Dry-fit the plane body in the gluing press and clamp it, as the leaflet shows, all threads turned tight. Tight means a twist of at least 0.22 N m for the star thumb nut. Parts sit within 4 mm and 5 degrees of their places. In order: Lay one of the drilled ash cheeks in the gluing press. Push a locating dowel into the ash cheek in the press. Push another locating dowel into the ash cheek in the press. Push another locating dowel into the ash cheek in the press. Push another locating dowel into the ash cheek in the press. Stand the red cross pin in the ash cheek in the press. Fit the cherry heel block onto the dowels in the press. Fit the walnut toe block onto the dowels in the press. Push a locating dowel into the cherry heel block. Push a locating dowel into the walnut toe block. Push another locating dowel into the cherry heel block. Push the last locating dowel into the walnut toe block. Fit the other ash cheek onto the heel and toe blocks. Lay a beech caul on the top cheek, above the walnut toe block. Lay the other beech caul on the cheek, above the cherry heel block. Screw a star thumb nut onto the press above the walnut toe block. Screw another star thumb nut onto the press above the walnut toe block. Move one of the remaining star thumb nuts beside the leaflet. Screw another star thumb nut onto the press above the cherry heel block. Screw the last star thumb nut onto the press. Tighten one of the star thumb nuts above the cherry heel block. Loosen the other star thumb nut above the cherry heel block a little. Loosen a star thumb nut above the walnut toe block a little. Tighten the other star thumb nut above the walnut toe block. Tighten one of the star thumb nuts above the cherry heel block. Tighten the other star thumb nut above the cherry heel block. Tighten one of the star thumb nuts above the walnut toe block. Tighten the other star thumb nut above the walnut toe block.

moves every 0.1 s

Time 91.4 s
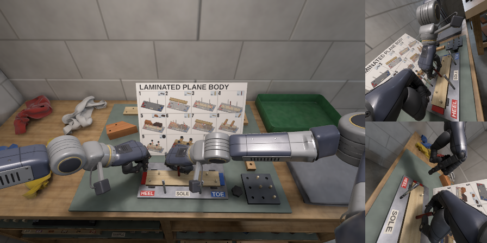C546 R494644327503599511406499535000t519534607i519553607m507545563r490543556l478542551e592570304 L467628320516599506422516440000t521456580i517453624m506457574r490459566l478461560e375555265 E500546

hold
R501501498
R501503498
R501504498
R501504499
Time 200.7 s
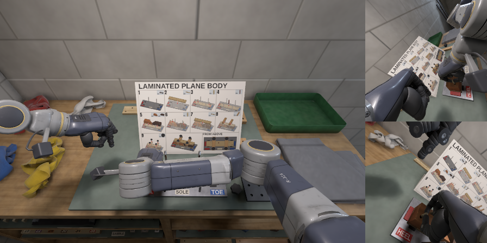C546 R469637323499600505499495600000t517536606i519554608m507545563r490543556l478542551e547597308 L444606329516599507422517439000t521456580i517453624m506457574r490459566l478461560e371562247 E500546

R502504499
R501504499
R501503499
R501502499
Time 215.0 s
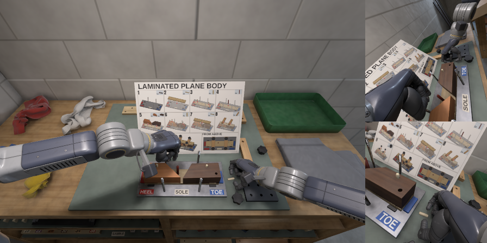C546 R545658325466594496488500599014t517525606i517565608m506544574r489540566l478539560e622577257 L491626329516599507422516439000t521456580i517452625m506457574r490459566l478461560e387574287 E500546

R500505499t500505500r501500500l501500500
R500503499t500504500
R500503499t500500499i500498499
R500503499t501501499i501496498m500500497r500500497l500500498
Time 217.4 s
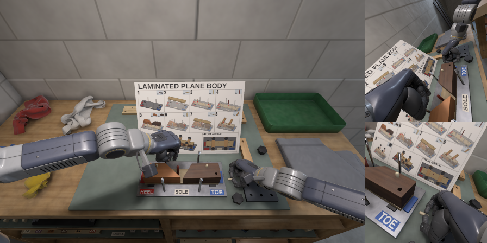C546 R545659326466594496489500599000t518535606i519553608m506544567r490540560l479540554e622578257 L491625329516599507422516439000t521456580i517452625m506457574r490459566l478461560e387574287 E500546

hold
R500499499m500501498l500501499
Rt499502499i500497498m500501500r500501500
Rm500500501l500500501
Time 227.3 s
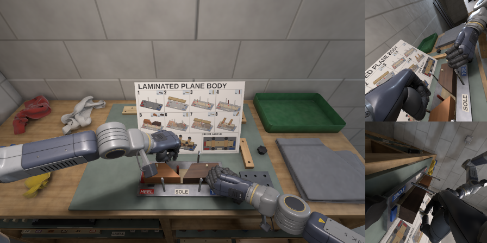C546 R527635323483533593402500482000t518535606i519553608m506544567r490542560l479540555e616596231 L491625329516599507422516439000t521456580i517452625m506457574r490459566l478461560e387574287 E500546

R499501499
R500501499
hold
hold
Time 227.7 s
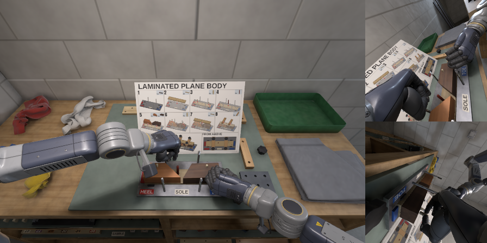C546 R527636324486533593401500485000t518535606i519553608m506544567r490542560l479540555e615597230 L491626329516599507422516439000t521456580i517452625m506457574r490459566l478461560e387574287 E500546

hold
R499500498501500500500
hold
R500501498
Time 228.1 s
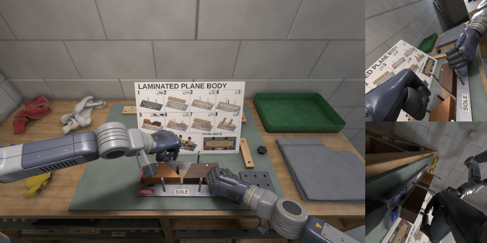C546 R527636323486533594401501485000t518535606i519553608m506544567r490542560l479540555e615598230 L491625329516599507422516439000t521456580i517452625m506457574r490459566l478461560e387574287 E500546

R500501498
R500502499
R500502499
R500503499
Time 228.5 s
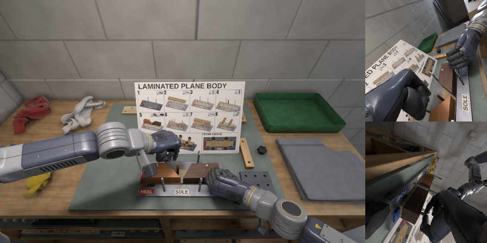C546 R527637323486533594401500485000t518535606i519553608m506544567r490542560l479540555e614599229 L491626329516599507422516439000t521456580i517452625m506457574r490459566l478461560e387574287 E500546

R500503499
R500503499
R500503499
hold
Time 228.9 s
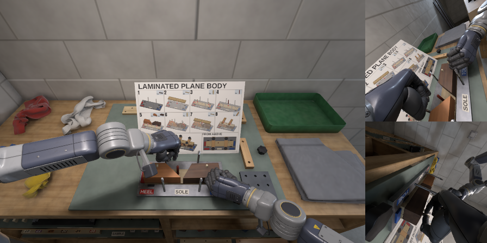C546 R527638323486533594401501485000t517535606i519553608m506544567r490542560l479540555e613600228 L491626329516599507422516439000t521456580i517452625m506457574r490459566l478461560e387574287 E500546

Rt501503499
Ri501496498r499500499
Rt501504498m500500499l500501499
Rt501503499r500500499
Rt500501499i500499499l501500500
Rt500499500i500501500m500500501r501500501l500499501
Rt500498500i499503500m500500501r500500501
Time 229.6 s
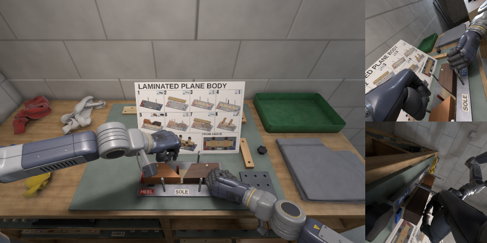C546 R527638323486533593401501485000t517535606i519554608m506544567r491541560l479540554e613600228 L491626329516599507422516439000t521456580i517452625m506457574r490459566l478461560e387574287 E500546

Rt500496501i499504500
Rt500492502i499511500m500500502r500500502l500500501
Rt500495500i499510500m500499503r500499503l501499502
Rm500500505r500498503l501499503
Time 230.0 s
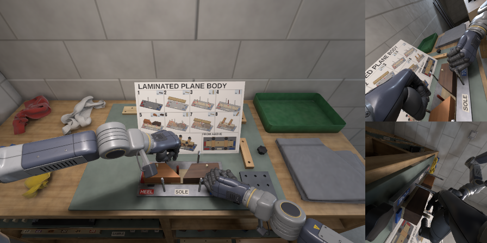C546 R527638323486533593401501485011t517528607i518563608m506544569r490541562l478539556e613600228 L491625329516599507422516439000t521456580i517452625m506457574r490459566l478461560e387574287 E500546

Rm500500504r500499503
Rm500500503l500500502
R500499498r500500502
R501496491l500500501
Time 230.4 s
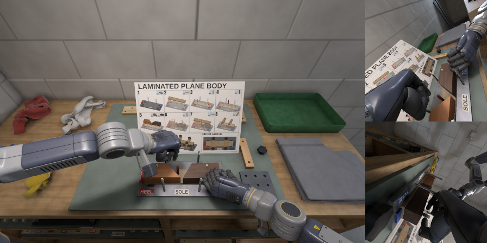C546 R527638323486533593401501485012t517528607i518566608m506543574r491540566l479539559e613600228 L491626329516599507422516439000t521456580i517452625m506457574r490459566l478461560e387574287 E500546

R502492484500501501500
R504491484498504503500
R505491489494508505500
R506490495491512507500
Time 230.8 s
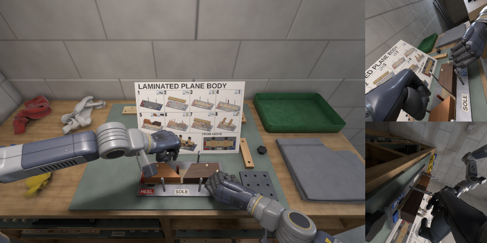C546 R529635318491536593400496492012t517528607i518566608m506543574r491540566l479539559e613597221 L491625329516599507422517439000t521456580i517452625m506457574r490459566l478461560e387574287 E500546

R507490499488516510500
R509488501486520512500
R510486502484523514500e504500509 L501500499
R510485502483524515500e503503514 L508499497
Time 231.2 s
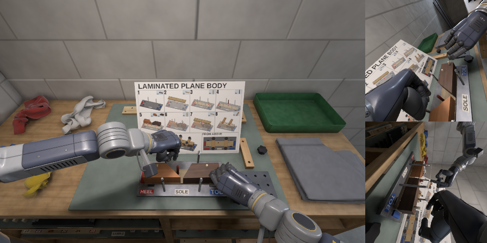C546 R534629318510558581407478528012t517528607i518566608m506543574r491540566l479539559e614595222 L491625329516599507422516439000t521456580i517452625m506457574r490459566l478461560e387574287 E500546

R511485502483525515500e499508515 L517499495
R512485503483525514500e495516516 L528499493
R513486503483525514500e492522519 L536499492
R513486503483524515500 L542499490
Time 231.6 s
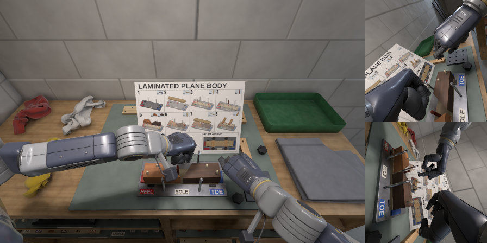C546 R539624318520580556430471566012t517528607i518566608m506543574r491540566l479539559e613601229 L504625326516599506422516439000t521456580i517452625m506457574r490459566l478461560e396578295 E500546

R514486503483524515500 L544499490
R517486503483525514500 L541499490
R521487503483524513500 L536499491e534506519
R530487503484522513500 L528499493e528502514
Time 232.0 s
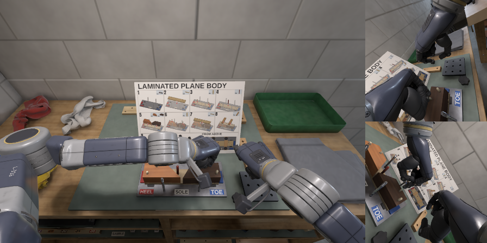C546 R547619319516595527464480591012t517528607i518566608m506543574r491540566l479539559e605613240 L521625322515599506422516439000t521456580i517452625m506457574r490459566l478461560e412583305 E500546

R540487504486520511500 L521500495e521501510
R547488504489516509500e505495499 L512504496
R551489504492512507500e507493490 L505508497
R553489503494509505500e509490486
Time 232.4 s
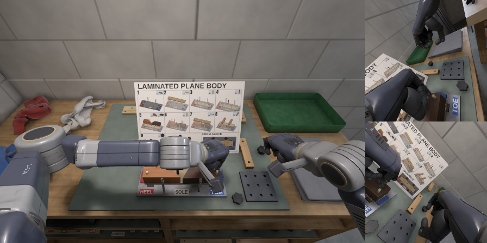C546 R568614320507599509487492599012t517528607i518566608m506543574r491540566l479539559e606611240 L526627321515599507422516439000t521456580i517452625m506457574r490459566l478461560e419584308 E500546

R552490503495508504500e510488488
R548492504495507504500e509488492
R542493503496506503500e508489495
R533494502497505502500e507491498 L499500499
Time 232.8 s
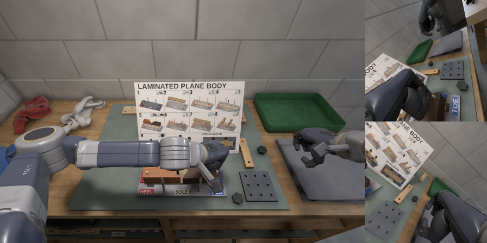C546 R588611322501600502497498600012t517528607i518566608m506543574r491540566l479539559e610606236 L526628321516599507422516439000t521456580i517452625m506457574r490459566l478461560e418584308 E500546

R524495501498504502500e506493499
R513497500
hold
hold
